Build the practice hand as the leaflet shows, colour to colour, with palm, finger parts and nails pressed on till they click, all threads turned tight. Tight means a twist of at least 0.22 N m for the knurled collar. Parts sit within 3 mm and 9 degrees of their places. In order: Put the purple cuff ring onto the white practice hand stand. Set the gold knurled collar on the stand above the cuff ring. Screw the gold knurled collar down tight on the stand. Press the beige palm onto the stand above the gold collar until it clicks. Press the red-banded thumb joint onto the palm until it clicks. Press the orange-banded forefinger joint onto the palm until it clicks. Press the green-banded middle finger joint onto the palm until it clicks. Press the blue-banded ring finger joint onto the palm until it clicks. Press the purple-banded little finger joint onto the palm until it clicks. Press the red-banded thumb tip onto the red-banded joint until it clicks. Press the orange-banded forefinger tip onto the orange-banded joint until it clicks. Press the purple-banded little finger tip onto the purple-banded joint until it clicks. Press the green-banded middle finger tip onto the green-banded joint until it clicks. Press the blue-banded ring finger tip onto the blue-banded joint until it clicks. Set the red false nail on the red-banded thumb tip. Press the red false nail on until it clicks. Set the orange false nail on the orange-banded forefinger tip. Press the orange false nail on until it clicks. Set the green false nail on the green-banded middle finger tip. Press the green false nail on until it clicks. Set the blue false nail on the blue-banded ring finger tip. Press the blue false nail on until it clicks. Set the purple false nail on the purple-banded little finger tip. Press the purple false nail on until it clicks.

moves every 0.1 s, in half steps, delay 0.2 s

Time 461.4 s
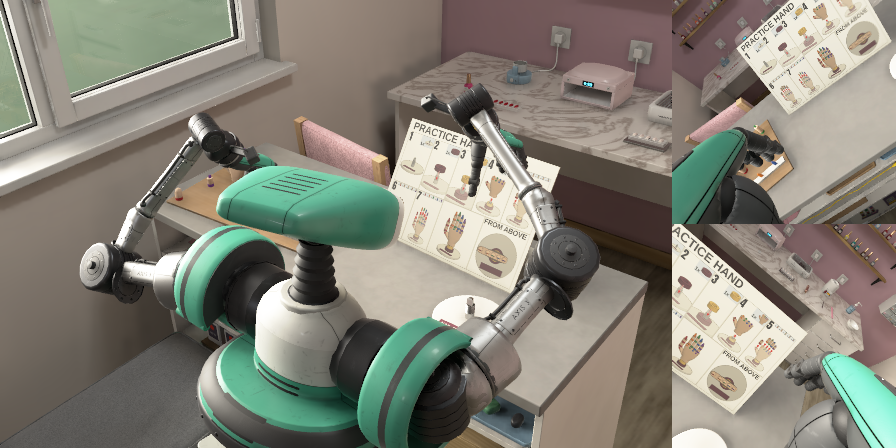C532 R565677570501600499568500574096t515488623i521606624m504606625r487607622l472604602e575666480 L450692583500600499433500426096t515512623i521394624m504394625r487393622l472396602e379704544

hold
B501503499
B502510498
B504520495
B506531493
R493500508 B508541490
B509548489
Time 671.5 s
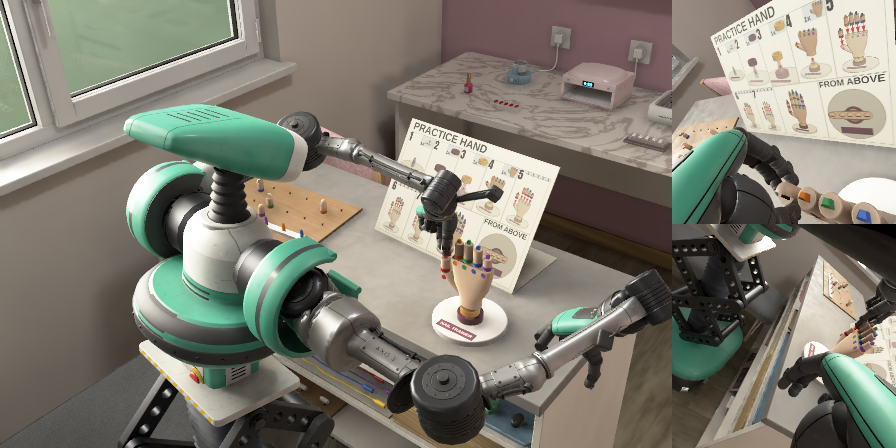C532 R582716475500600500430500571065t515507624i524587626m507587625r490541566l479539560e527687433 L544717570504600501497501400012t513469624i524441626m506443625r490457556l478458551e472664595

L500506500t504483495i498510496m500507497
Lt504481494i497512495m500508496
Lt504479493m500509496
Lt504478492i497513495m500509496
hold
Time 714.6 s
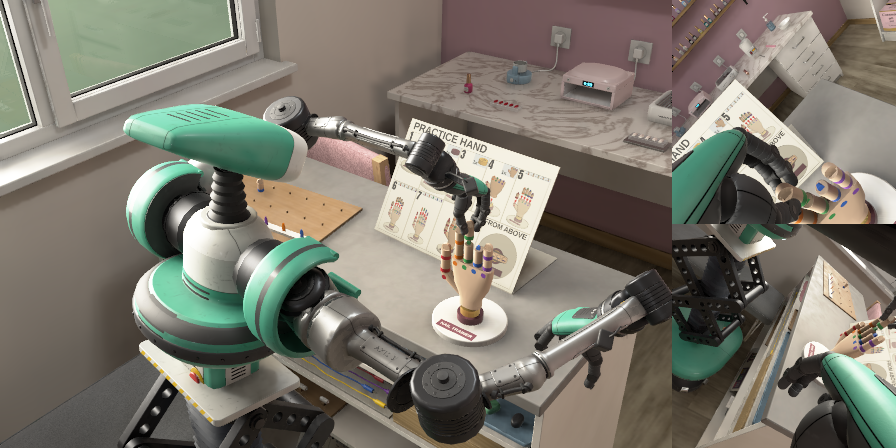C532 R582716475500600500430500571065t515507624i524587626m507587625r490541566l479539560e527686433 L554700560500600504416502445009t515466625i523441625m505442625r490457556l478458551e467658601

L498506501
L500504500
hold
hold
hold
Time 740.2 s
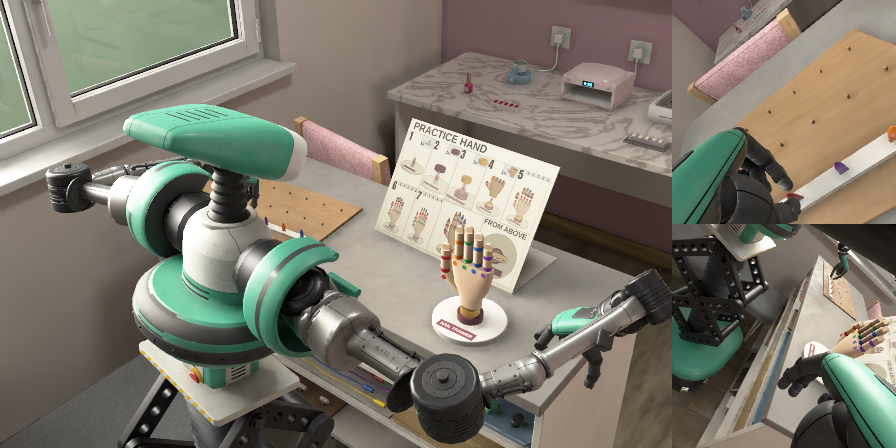C532 R582716475500600500430500571065t515507624i524587626m507587625r490541566l479539560e527686433 L429748673500600500441501420000t515464624i516443626m506456574r490460566l479461559e343691607

Lt500496500i501505500
Lt500495500
Lt500497499i500504499
Lt501493497i501508496m500500497r500499498l500500498
Lt501492496i501509496r500500497
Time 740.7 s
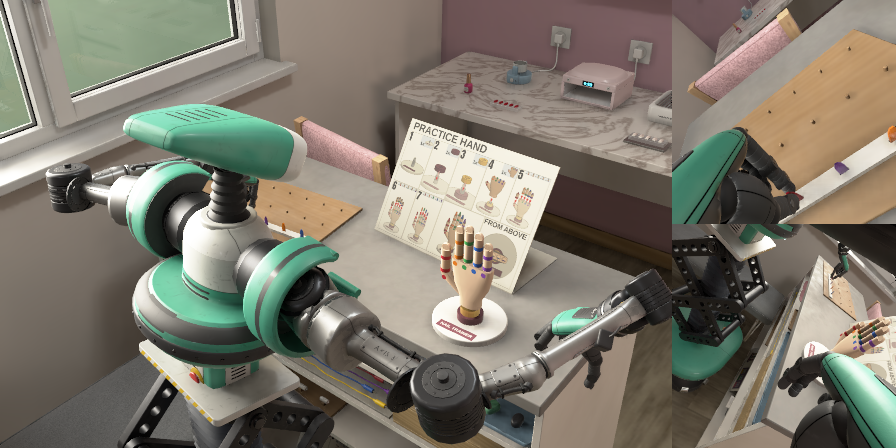C532 R582716475500600500430500571065t515507624i524587626m507587625r490541566l479539560e527686433 L429748673500600500441500420000t515460625i516446626m506456574r490460566l479461559e343691607

Lt501490497i502510497m500500497r500500497l501500497
Lm500500497r500500497
L500498500m500500497r500500497l501499498
L500486500m500500497r500500497l500500498
L503470498m501500497r500500497l500500498
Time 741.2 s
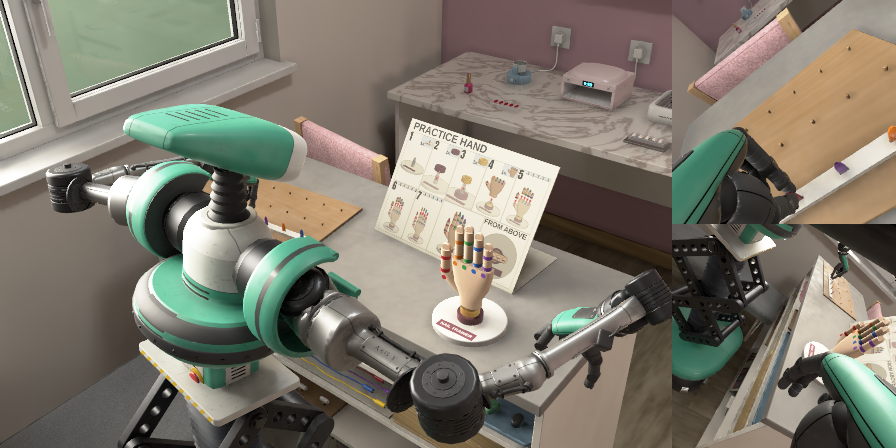C532 R582716475500600500430500571065t515507624i524587626m507587625r490541566l479539560e527686433 L429748673500600500441500420000t515460625i517448626m506456569r490460561l479460555e343691607

L517454490
L536446479i501508497m500500497r500499497l500499498
L562448463500502500500e519500533
L581456449t502490497m500500497l500499498e531498547
L594460442500502500500
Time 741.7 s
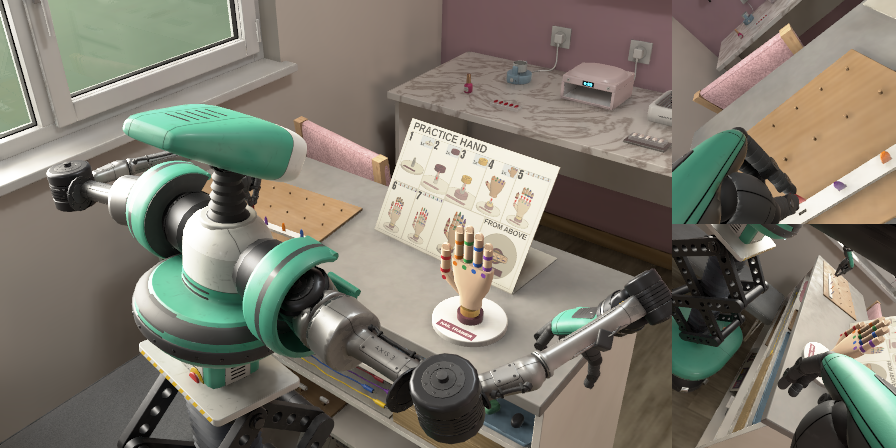C532 R582716475500600500430500571065t515507624i524587626m507587625r490541566l479539560e527686433 L436737668500600501440501420000t515461625i517450625m506456565r490459557l479459552e344691610

L596460441500502500500i500506498m500499498r500499499l500499499
L594462442
L593462441499504498500
L593462441t502489496r499498500
L592460439
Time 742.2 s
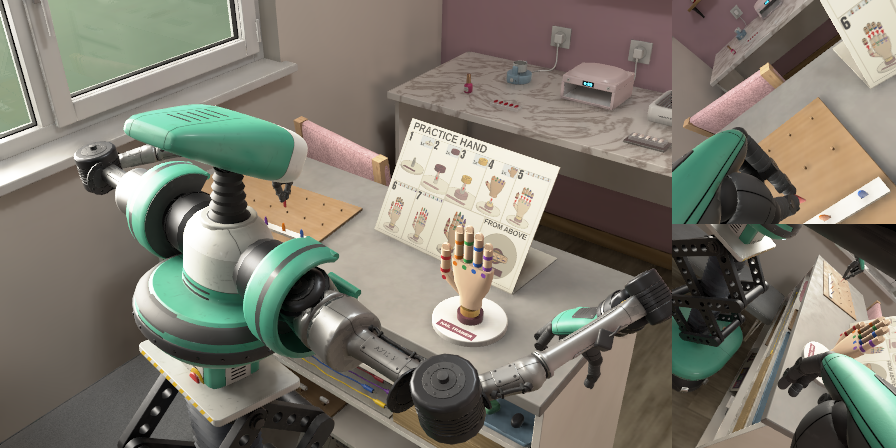C532 R582716475500600500430500571065t515507624i524587626m507587625r490541566l479539560e527686433 L460727653500600501439501421000t515462625i517449625m506455562r490458556l478458551e359686627

L592462436502502499500e596464559
L591464435502504499500e604458548
L590466433e608456541
L587468430
L586468428502502499500
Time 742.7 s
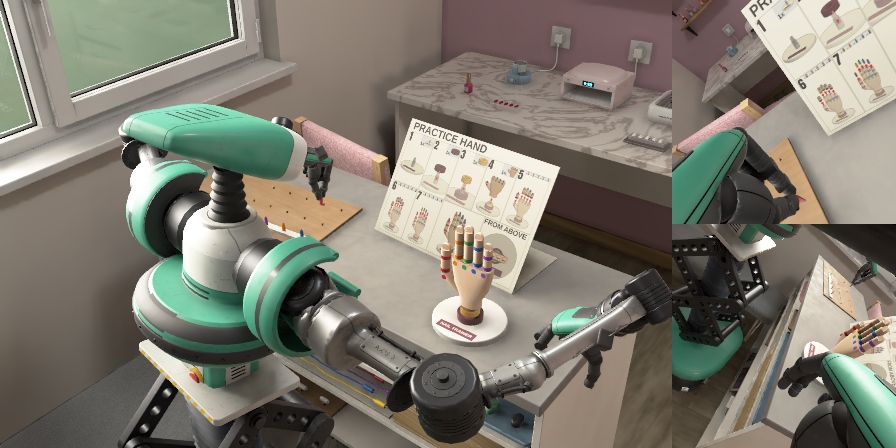C532 R582716475500600500430500571065t515507624i524587626m507587625r490541566l479539560e527686433 L483718636501600501437501422000t515461625i517449625m506455562r490457556l478458551e384677641

L585470426502504499500
L583472423e615460496
L580474420499502498500e611460487
L579476418500502497500
L577478415500504497500
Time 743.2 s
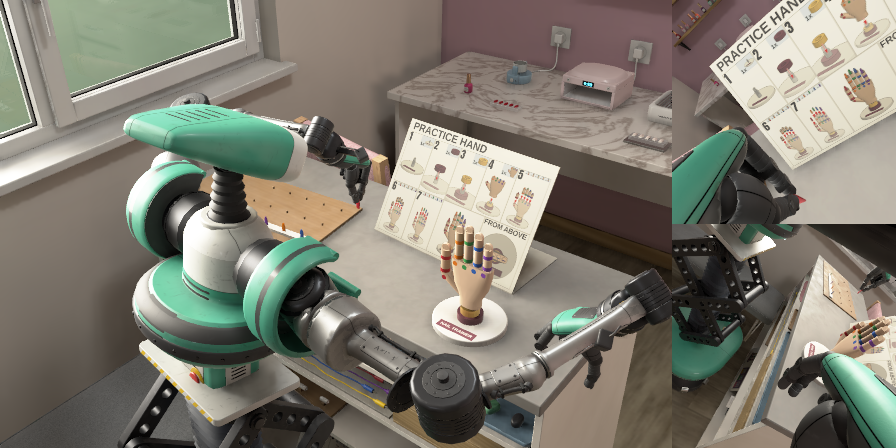C532 R582716475500600500430500571065t515507624i524587626m507587625r490541566l479539560e527686433 L505711616501600502435502424000t515461625i517449625m506455562r490457556l478458551e414667642

L576480413
L573480413502502499500e601476452
L573480413502502499500e594470442
L572480411500504497500
L573480410
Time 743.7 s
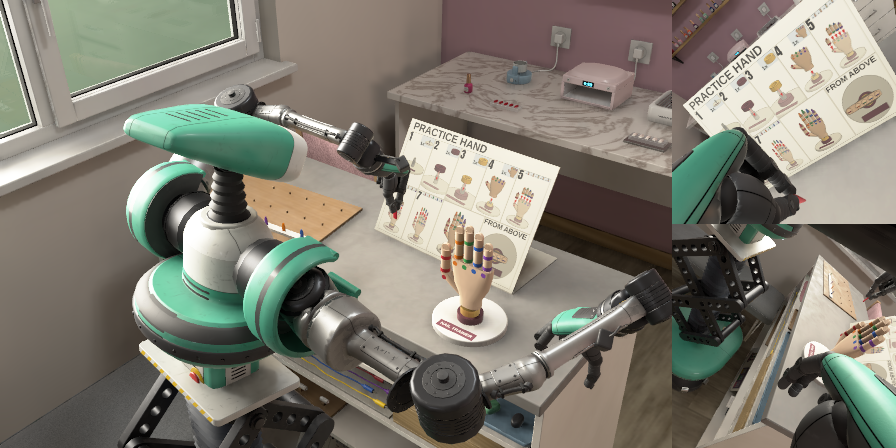C532 R582716475500600500430500571065t515507624i524587626m507587625r490541566l479539560e527686433 L524706593501600502434503425000t515461625i517449625m506455562r490457556l478458551e442660630

L572482411500502497500
L568486419502502499500e570488423
L559492428
L536510454500502497500
L513526483
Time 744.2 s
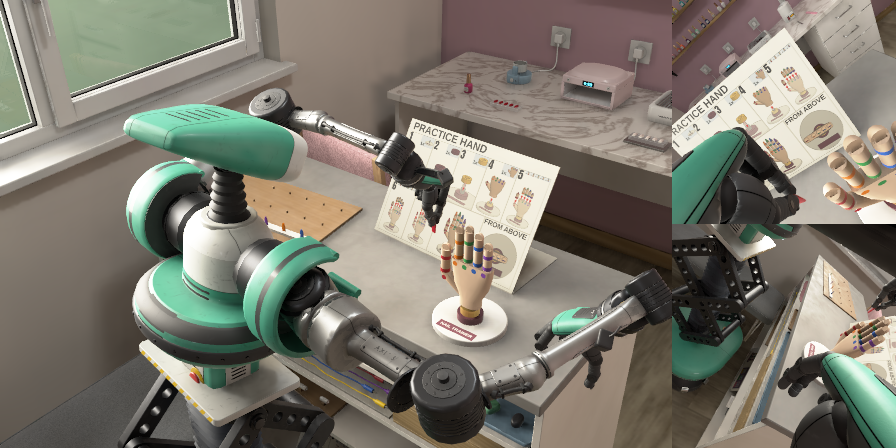C532 R582716475500600500430500571065t515507624i524587626m507587625r490541566l479539560e527686433 L541702570501600503432503427000t515461625i517449625m506455562r490457556l478458551e461658611

L501522502
L499508506
L500500503
hold
Lt503488497i501506498
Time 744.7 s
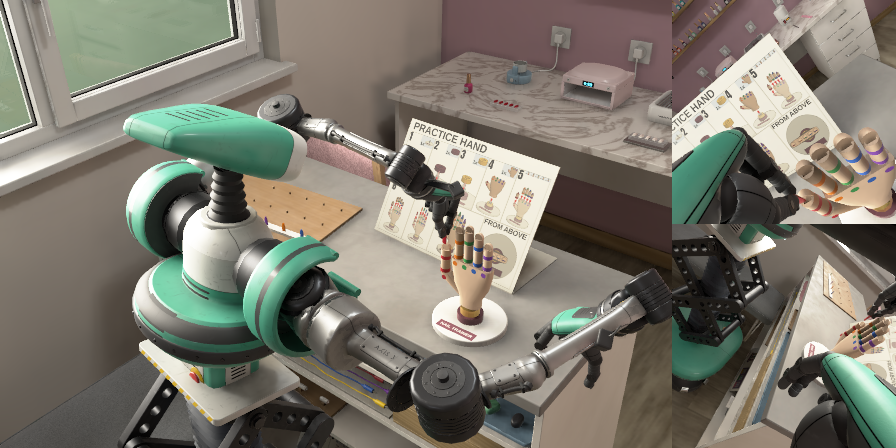C532 R582716475500600500430500571065t515507624i524587626m507587625r490541566l479539560e527686433 L543706568503600503432504427000t515461625i517449625m506455562r490457556l478458551e463660610

L500500500500494500500
L500500503500488497500
L500500503501484494500
L498500501503482493500
L498500501502482496500
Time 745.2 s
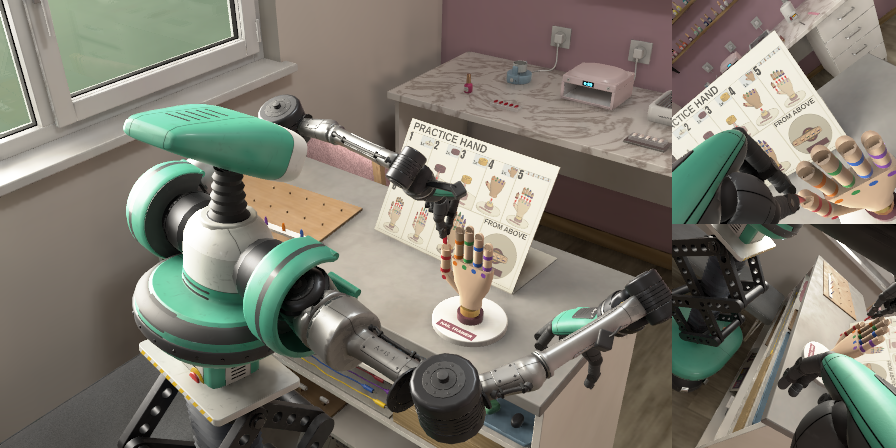C532 R582716475500600500430500571065t515507624i524587626m507587625r490541566l479539560e527686433 L543706569504600503437505422000t515461625i517449625m506455562r490457556l478458551e464660609

L498502501503486498500
L500506500
L500510500
L501512502
L502510503
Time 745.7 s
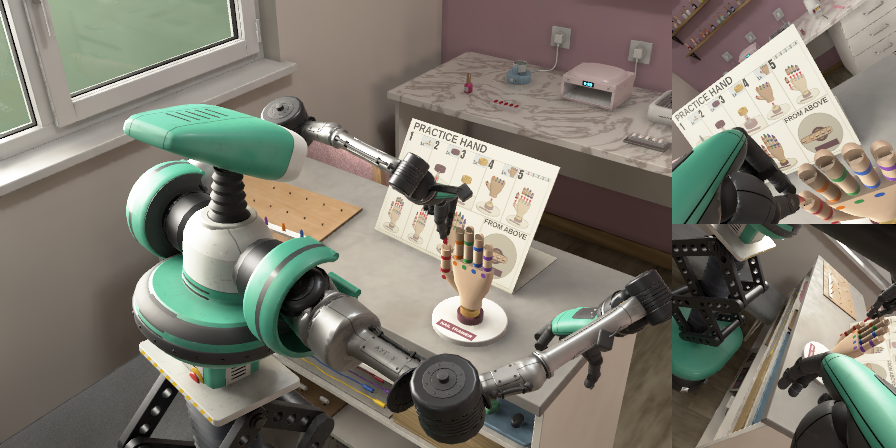C532 R582716475500600500430500571065t515507624i524587626m507587625r490541566l479539560e527686433 L543707569506600505445508417000t515461625i517449625m506455562r490457556l478458551e465660606

L501510502
L500508500
L498508501
L498506501
L500506500
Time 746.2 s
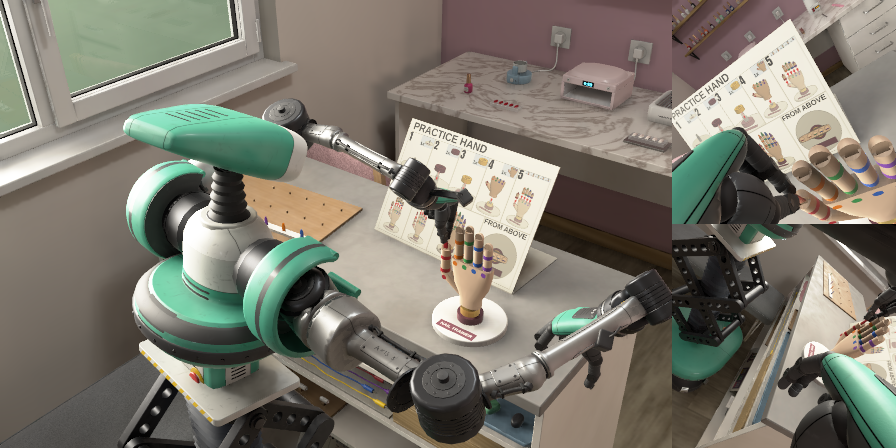C532 R582716475500600500430500571065t515507624i524587626m507587625r490541566l479539560e527686433 L544710569506600505445508417000t515461625i517449626m506455562r490457556l478458551e465661607

L500506500
Le500496497
hold
hold
hold
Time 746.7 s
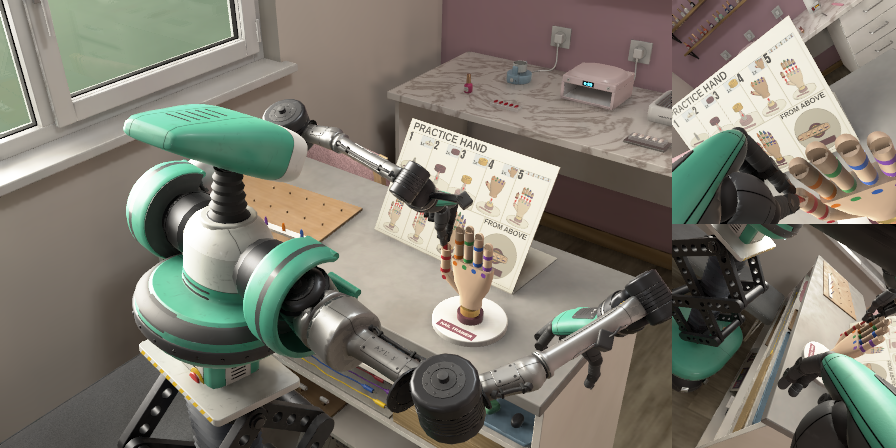C532 R582716475500600500430500571065t515507624i524587626m507587625r490541566l479539560e527686433 L544711569506600505445508417000t515461625i517449626m506455562r490457556l478458551e465661607

Lt501494498i500503499
Lt500501500i500499500
hold
Lt500501500i499498501
Lt500501500i499496501
Lt500502500i499496501
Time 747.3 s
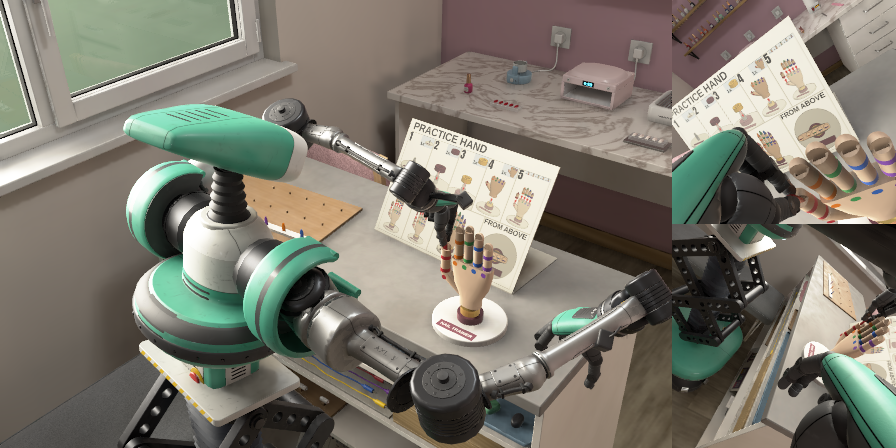C532 R582716475500600500430500571065t515507624i524587626m507587625r490541566l479539560e527686433 L544711569506600505445508417000t515463625i517449625m506455562r490457556l478458551e465661607

Lt501507499i499491500m500501504r500502503l500501503
Li499491499m500501507r500501503
Lt500504499m500501505r500502506l501502506
Lm500502504r500501504l500501503
Li500499500m500501504r500500503l500500503
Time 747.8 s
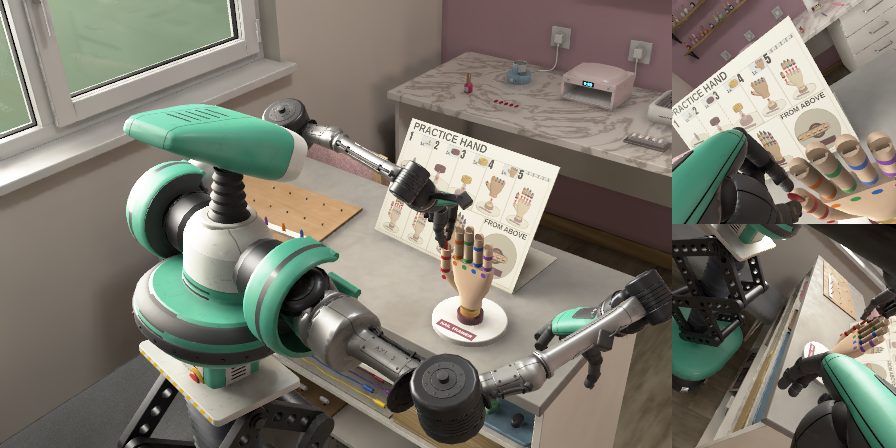C532 R582716475500600500430500571065t515507624i524587626m507587625r490541566l479539560e527686433 L544711569506600505445508417007t515469625i515439626m506456568r490458559l478459554e465661607

Lr500500502l500500502
L498494497502500499500r500500502
L496484491506500495500t500499500m500499502r500500502
L494480485513500493500r500500502l501500501
L492482481515498494500m500499502
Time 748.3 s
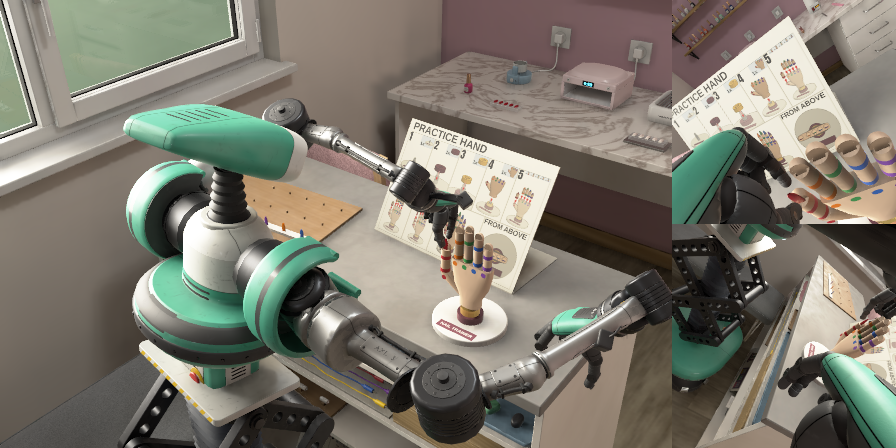C532 R582716475500600500430500571065t515507624i524587626m507587625r490541566l479539560e527686433 L543710569507600506445509417008t515470624i515437625m506457572r490459564l478460558e465660606

L490490483514498495500r500501501
L491496484512500496500l500501501
L493500490508500497500
hold
hold
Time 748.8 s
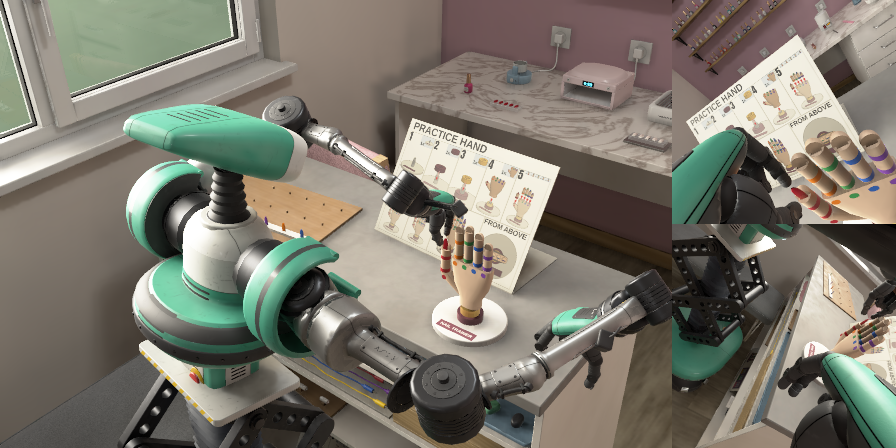C532 R582716475500600500430500571065t515507624i524587626m507587625r490541566l479539560e527686433 L541707565512598518446521418007t515469624i515437625m507456574r490460566l479461559e467657602

hold
L500506503
L501510504
L501512504
L500512503
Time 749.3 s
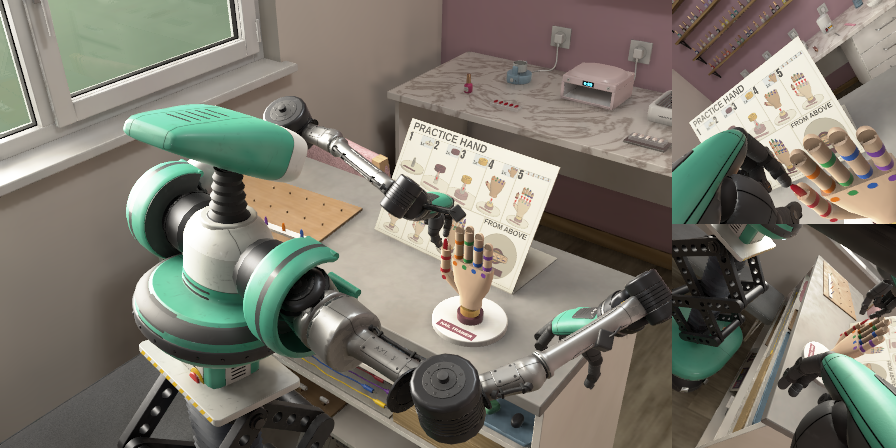C532 R582716475500600500430500571065t515507624i524587626m507587625r490541566l479539560e527686433 L541709565512598518447522418007t515469624i515437625m507456574r490460566l478461560e467658602

L498512501
L499514498
L499520498
L500526500
hold
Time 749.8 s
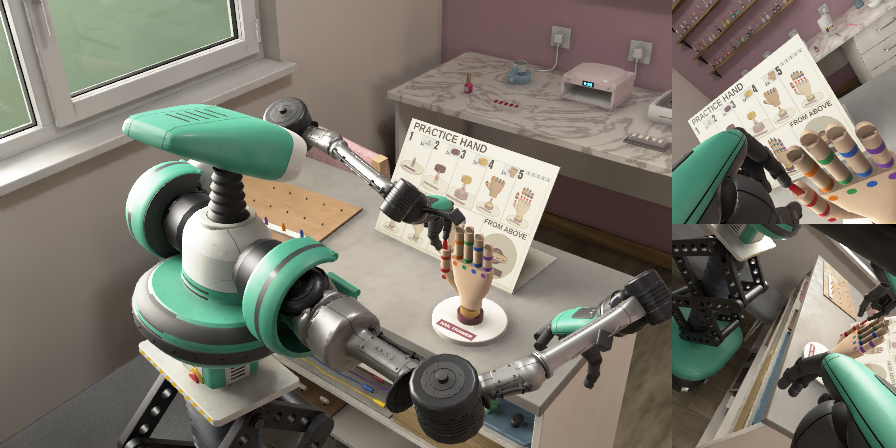C532 R582716475500600500430500571065t515507624i524587626m507587625r490541566l479539560e527686433 L541710565513597519447523418007t515469624i515437625m507456574r490460566l478461560e467659602

hold
hold
L501498502
L496478508
L477472536
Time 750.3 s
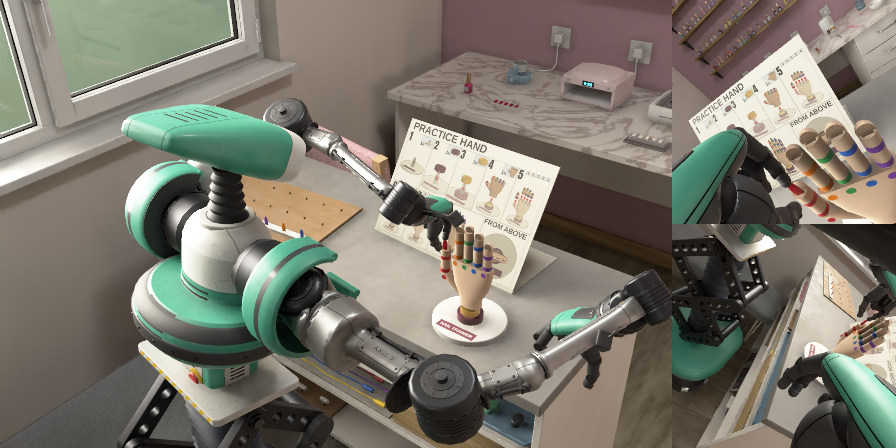C532 R582716475500600500430500571065t515507624i524587626m507587625r490541566l479539560e527686433 L541710565513597519447523418007t515469624i515437625m507456574r490460566l478461560e467659602

L454478566495502504500
L437494587494502505500
L435510594494502505500
L436518596495500504500e419510583
L437520594496500505500e413510575
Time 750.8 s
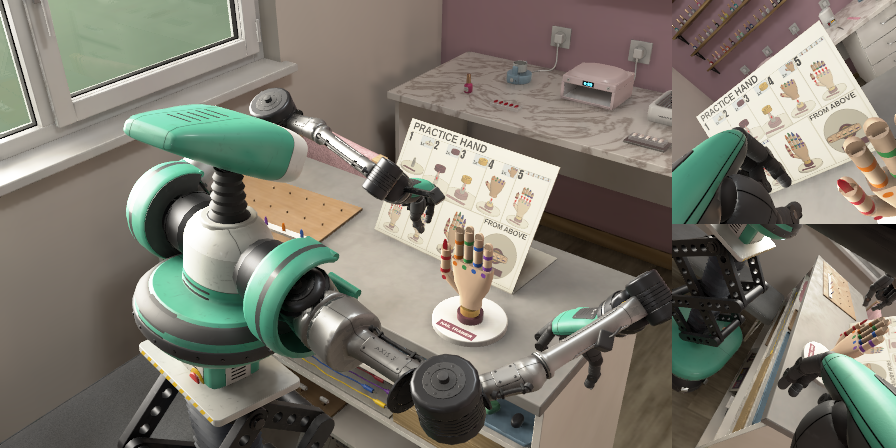C532 R582716475500600500430500571065t515507624i524587626m507587625r490541566l479539560e527686433 L530707582511598515445519419007t515469624i515437625m507456574r490460566l478461560e454659619

L435520591496502505500e407512567
L431520589494502505500
L427522587494502505500
L426524585495502504500
L424528582496500505500e387524535
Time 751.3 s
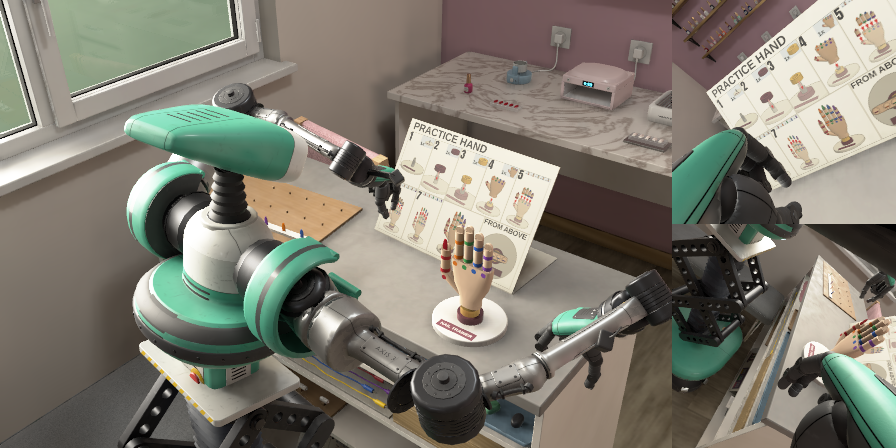C532 R582716475500600500430500571065t515507624i524587626m507587625r490541566l479539560e527686433 L513712606508599511443514419007t515469624i515437625m507456574r490460566l478461560e430663637

L421530579496500505500
L419530573495502504500
L418532571495502504500
L414534569495502504500
L412536566495500504500
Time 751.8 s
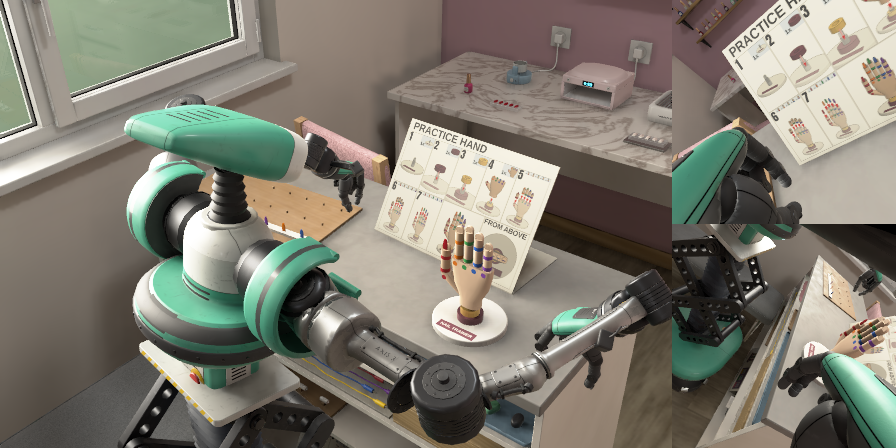C532 R582716475500600500430500571065t515507624i524587626m507587625r490541566l479539560e527686433 L493720627505600507442509419007t515469624i515437625m507456574r490460566l478461560e399672643

L411536561495500504500
L410538560496502505500
L409538558496502505500
L409540558495502504500
L412542559495500504500
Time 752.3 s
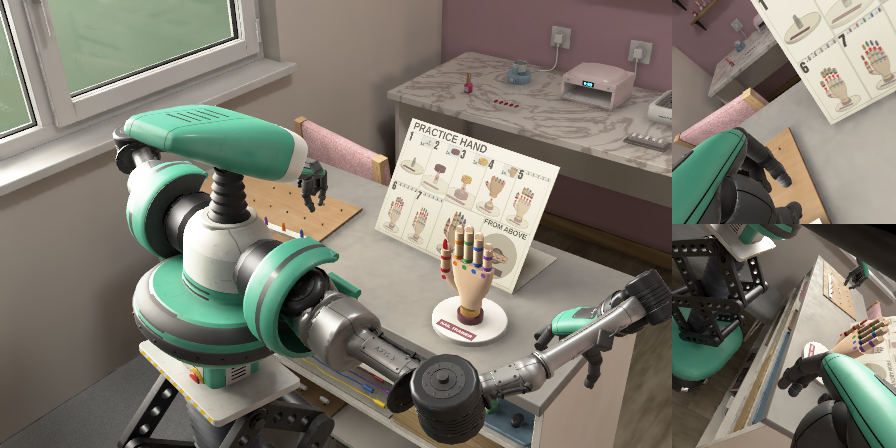C532 R582716475500600500430500571065t515507624i524587626m507587625r490541566l479539560e527686433 L470730643502600503441504420007t515469624i515437625m507456574r490460566l478461560e369684634

L418546554497500502500
L442556536497500502500e456520456
L470562519
L489554508
L497538502
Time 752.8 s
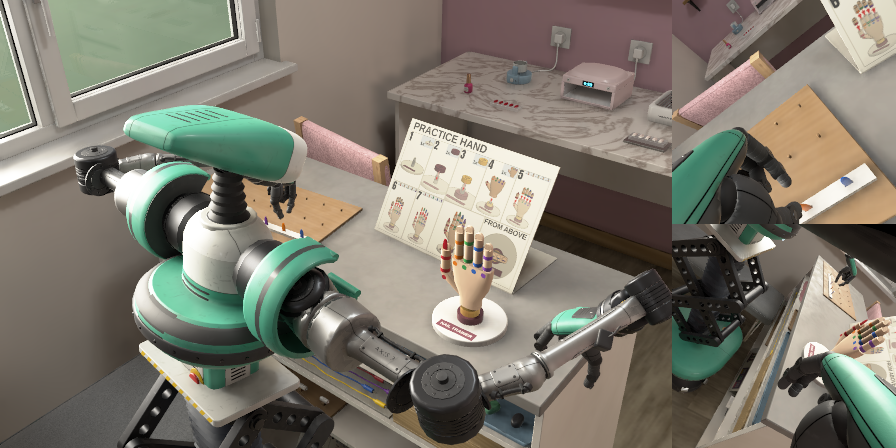C532 R582716475500600500430500571065t515507624i524587626m507587625r490541566l479539560e527687433 L454743655500600499440500420007t515469624i515437625m507456574r490460566l478461560e353690622

L499520498
hold
hold
hold
hold
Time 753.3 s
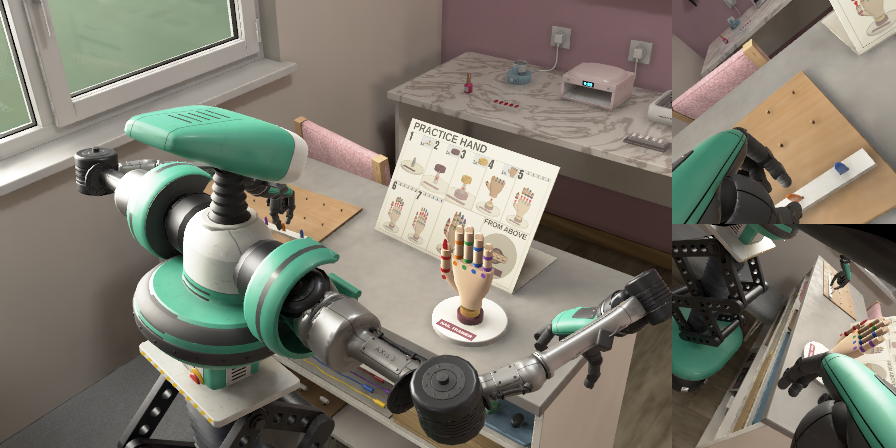C532 R582716475500600500430500571065t515507624i524587626m507587625r490541566l479539560e527687433 L453748655500600500440500420007t515469624i515437625m507456574r490460566l478461560e353689622

hold
L501500502500504500500t500496500i500505500
L501502502500506500500
Lt500496500i500505500
Lt500496500i501505500
Lt500496500i501505500
Lt500496500i501506500
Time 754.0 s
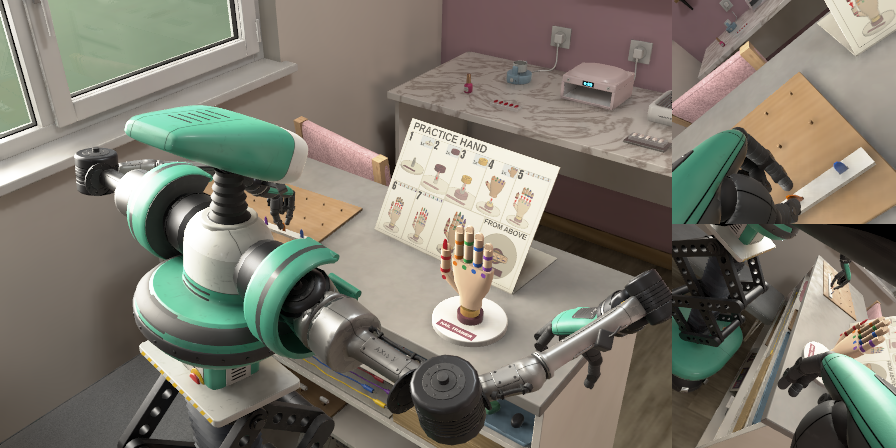C532 R582716475500600500430500571065t515507624i524587626m507587625r490541566l479539560e527687433 L453748655500600500438500421000t515465624i516442626m507456574r490460566l478461560e353689622

Lt500496500
hold
Lt500496499i500505498m500500499r500500499l501500499
Lt501492497i502510496m500500497r500500497l501500497
hold
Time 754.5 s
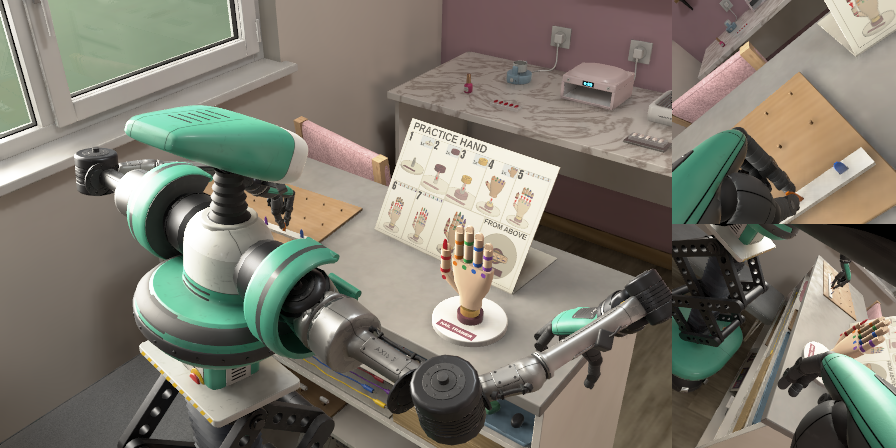C532 R582716475500600500430500571065t515507624i524587626m507587625r490541566l479539560e527687433 L453748655500600500438500421000t515461625i517447626m507456574r490460566l478461560e353689622

Lt501490497i502510497m500500497r500500497l501500497
Li501509497m500500497r500500497l501499497
L500496500t501491497m500500497
L500486500m500500497r500500497l500500498
L502472499i500506498m500500497l500500498
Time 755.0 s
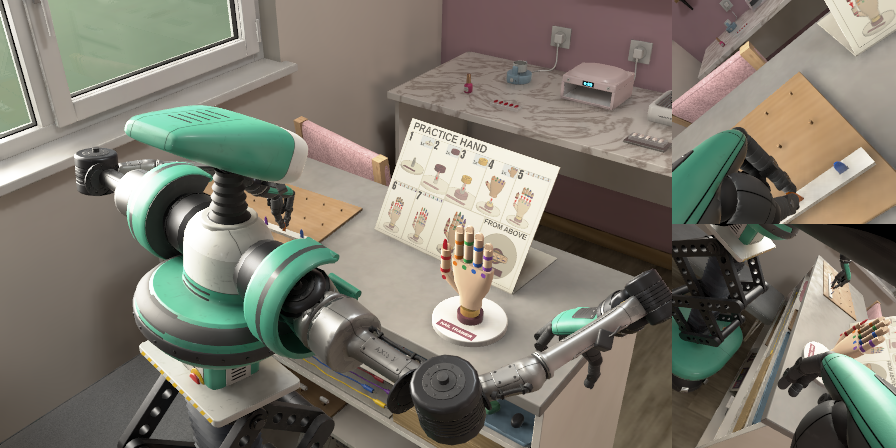C532 R582716475500600500430500571065t515507624i524587626m507587625r490541566l479539560e527687433 L453748655500600500438500421000t515461625i517449625m507456570r490460561l479461555e353689622

L511454492m500500497r500499497l500500498
L525444477500502500500
L548442458i501506498m500500497r500499498l500499499
L565446443
L575448433500502500500
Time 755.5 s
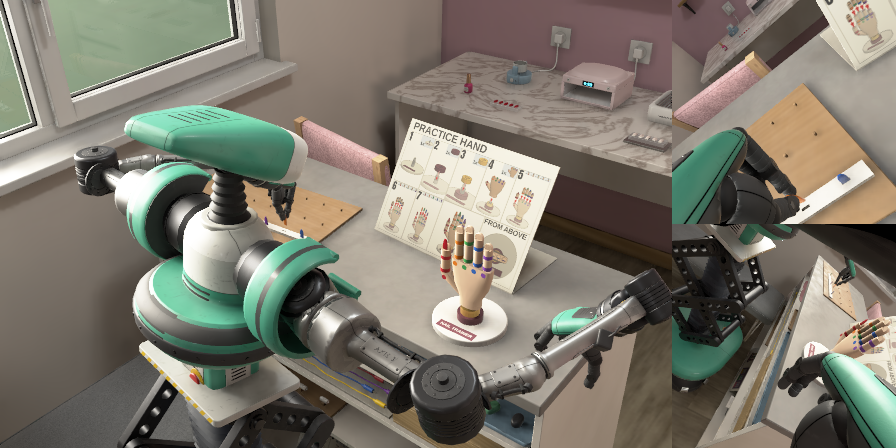C532 R582716475500600500430500571065t515507624i524587626m507587625r490541566l479539560e527687433 L457738652500600500438500422000t515462625i517450625m507456565r490459558l479460552e356688625

L576448431m500499499r500499499l500499499e581464558
Re499494498 L576448431502502499500e589452552
L574448432
L574450432500502500500r499499499
L576450431
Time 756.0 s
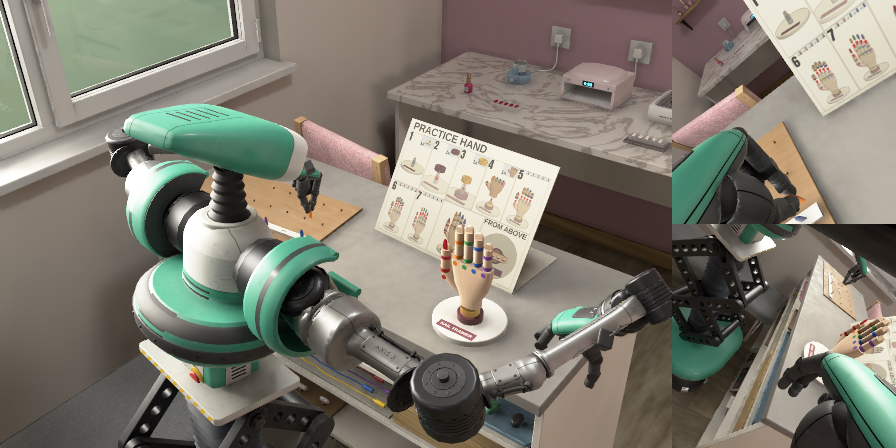C532 R582716475500600500430500571065t515507624i524587626m507587625r490541566l479539560e527686433 L475725634501600501436501423000t515462625i517450625m507455563r490458557l478459551e378678639

L576450431e608444516
L576452431499502498500
L576452431
L577456429502502499500
L577458429502502499500e607456474
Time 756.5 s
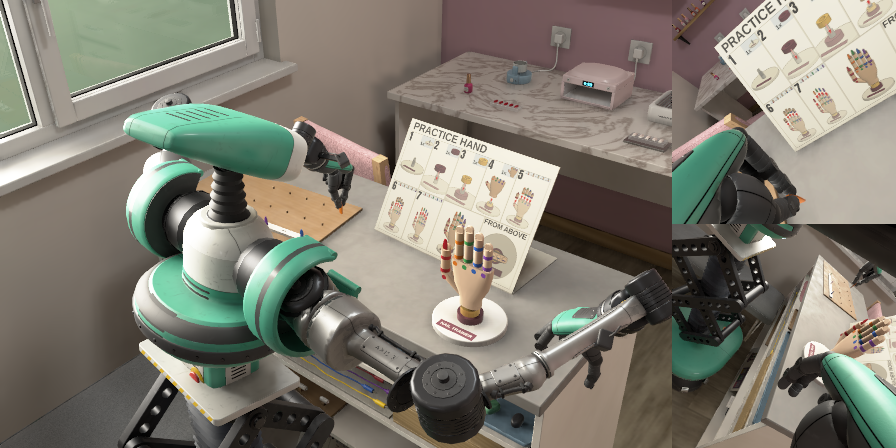C532 R582716475500600500430500571065t515507624i524587626m507587625r490541566l479539560e527686433 L495712616501600501435501424000t515462625i517450625m507455563r489458556l478459551e407665642

L577458429t503489496i501506498r500499500e600454465
L577458429500502497500
L578460427
L578464427500502497500
L579462428502504499500e586476438
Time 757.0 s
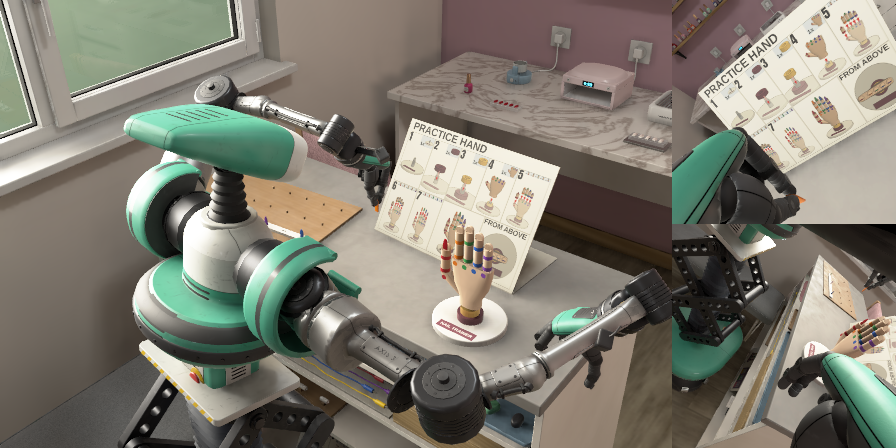C532 R582716475500600500430500571065t515507624i524587626m507587625r490541566l479539560e527686433 L514702597501600501434502425000t515462624i517450625m507455563r490457556l478459551e434655632

L579464428e579474431
L578464427500502497500e575480426
L578464427502502496500e570486423
L577466429e565490416
L574472435500502497500e556494417
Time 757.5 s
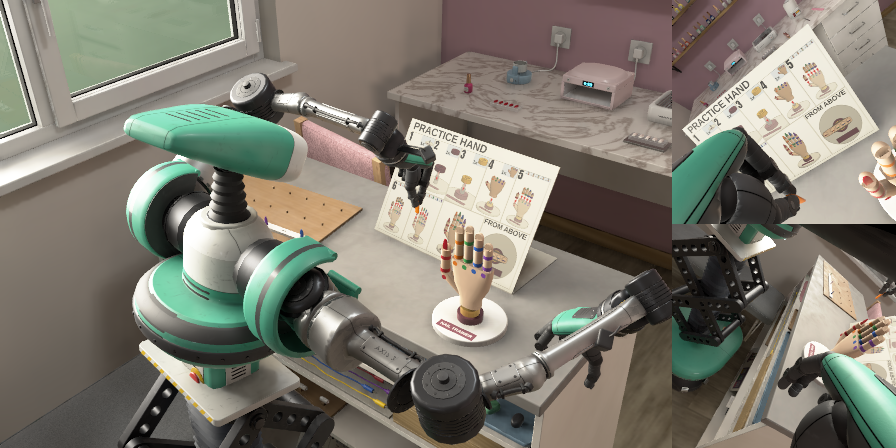C532 R582716475500600500430500571065t515507624i524587626m507587625r490541566l479539560e527686433 L534693577501600502433502426000t515462624i517450625m507455563r490457556l478459551e454650614

L565480443500502497500
L539502465
L515524487
L501522502
L499508506
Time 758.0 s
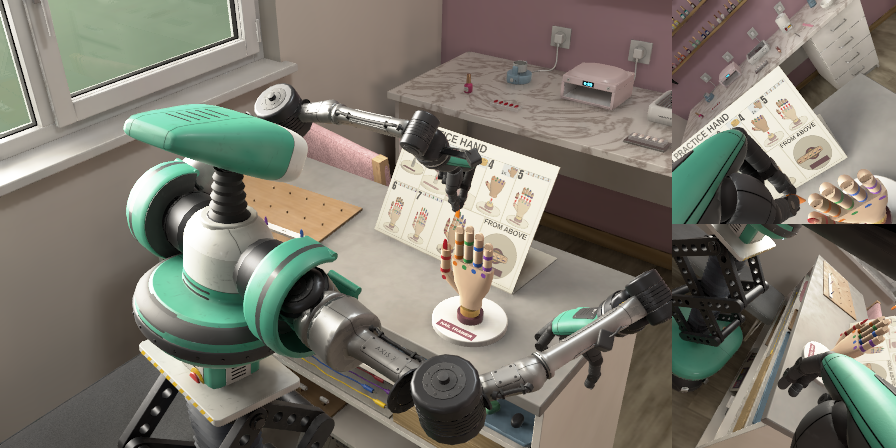C532 R582716475500600500430500571065t515507624i524587626m507587625r490541566l479539560e527686433 L549690563501600503432503427000t515462624i517450625m507455563r490457556l478459551e465651599

L500500503500500497500
hold
hold
L500502503500504500500
L498506504500508497500
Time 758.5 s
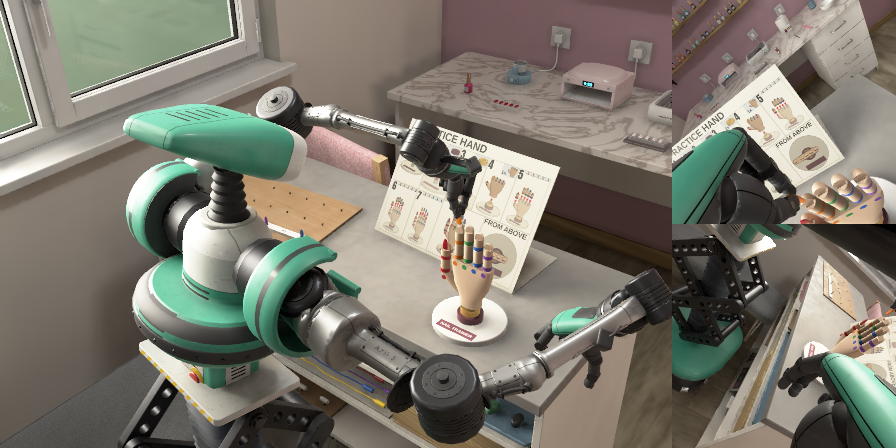C532 R582716475500600500430500571065t515507624i524587626m507587625r490541566l479539560e527686433 L549692563503600503432504427000t515462624i517450625m507455563r490457556l478459551e465651599

L498508504500508497500
L498508501500508497500
L500508500
L500510500
L500512500
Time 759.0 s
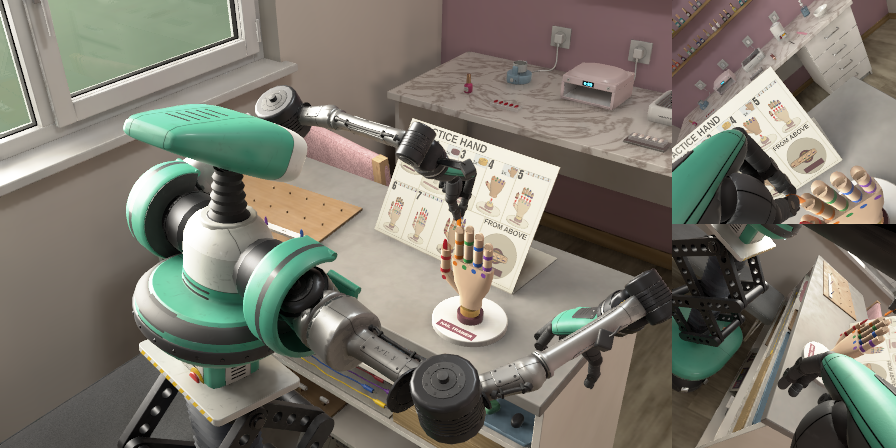C532 R582716475500600500430500571065t515507624i524587626m507587625r490541566l479539560e527686433 L549693564505600503428505431000t515462624i517450625m507455563r490457556l478459551e464652602

L501512502
L501510502
L501508502
L500506500
L498506501
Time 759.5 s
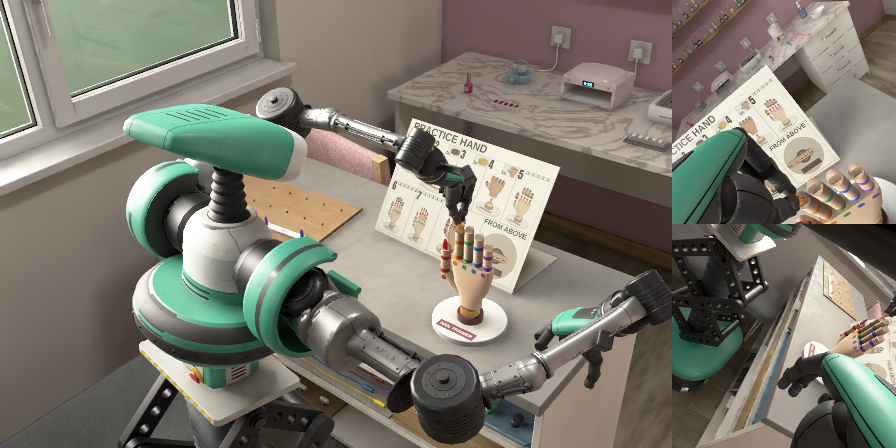C532 R582716475500600500430500571065t515507624i524587626m507587625r490541566l479539560e527686433 L550696564505600503428505431000t515462624i517450625m507455563r490457556l478459551e464653603

L498506501
L500508500
hold
L500506500
hold
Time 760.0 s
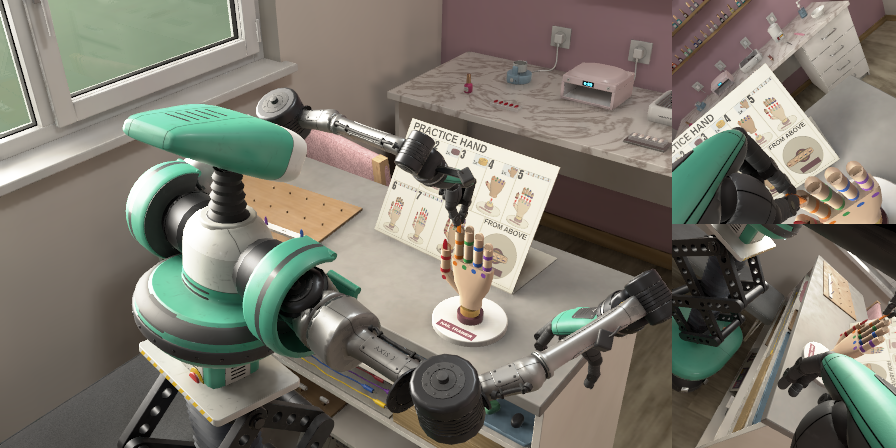C532 R582716475500600500430500571065t515507624i524587626m507587625r490541566l479539560e527686433 L550697564505600503428506431000t515462624i517450625m507455563r490457556l478459551e464654603

hold
L500496500
L499486498
L499478498
L499476498e495486494
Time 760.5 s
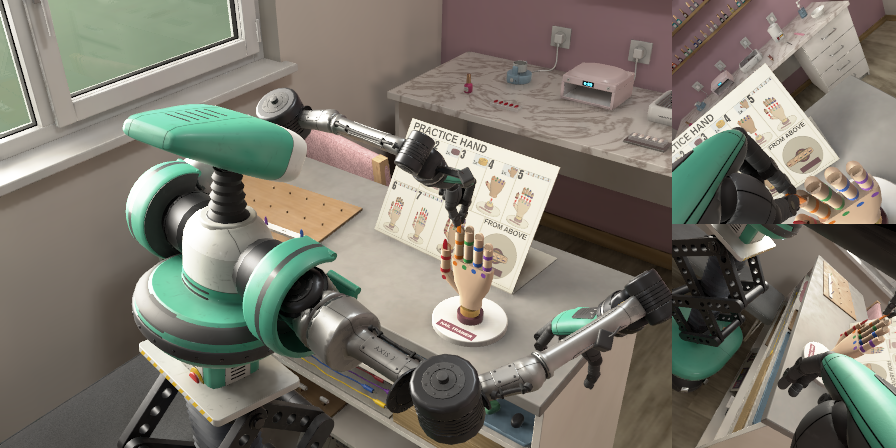C532 R582716475500600500430500571065t515507624i524587626m507587625r490541566l479539560e527686433 L549697564505600503428505431000t515462624i517449625m507455563r490457556l478459551e464653603

L499484498
hold
hold
hold
L500500500502504496500
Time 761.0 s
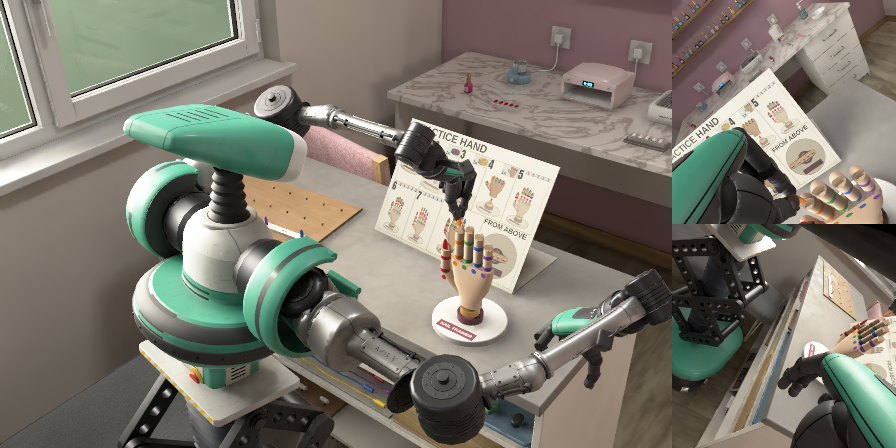C532 R582716475500600500430500571065t515507624i524587626m507587625r490541566l479539560e527687433 L549693563505600503428505431000t515462624i517449625m507455563r490457556l478459551e463652602

L499500498505506494500
L498504501
L498510501
L501512502
L502512503
L501510502
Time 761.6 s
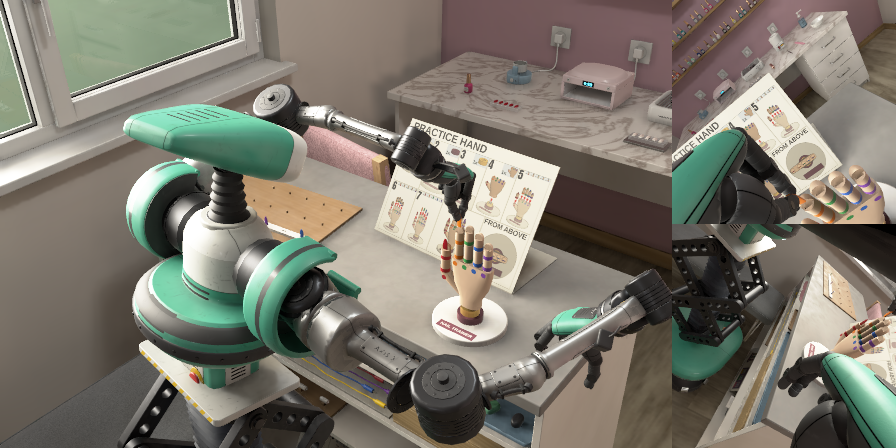C532 R582716475500600500430500571065t515507624i524587626m507587625r490541566l479539560e527687433 L549694564508600505426509433000t515462624i517449625m507455563r490457556l478459551e463652603

L501508502
L500508500
L498508501
L498508501
L500506500
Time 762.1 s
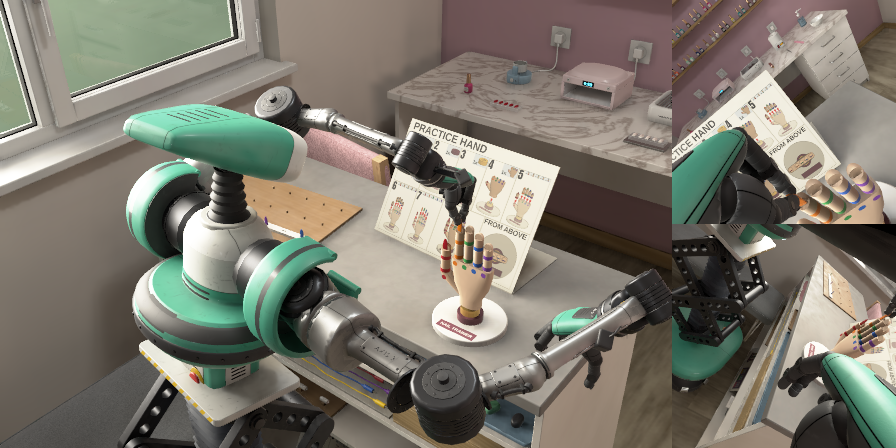C532 R582716475500600500430500571065t515507624i524587626m507587625r490541566l479539560e527687433 L550697564508600505426509433000t515462624i517449625m507455563r490457556l478459551e463653604

hold
L500506500
hold
hold
L500496500
